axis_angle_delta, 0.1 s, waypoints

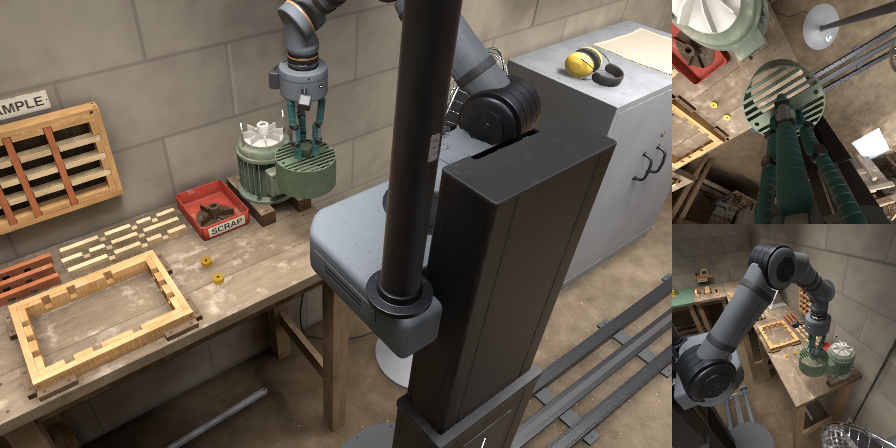R 483 -31 254, 0 0 -100, 19 -98 0, 31. Base. Camera -424 538 915, 62 -45 -64, -58 -81 1

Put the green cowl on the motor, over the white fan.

position: 1.9 0.4 2.6; rotation: -0.46 -0.88 -0.05 0.3; gripper: 2.2
base: 0.0 0.0 0.0
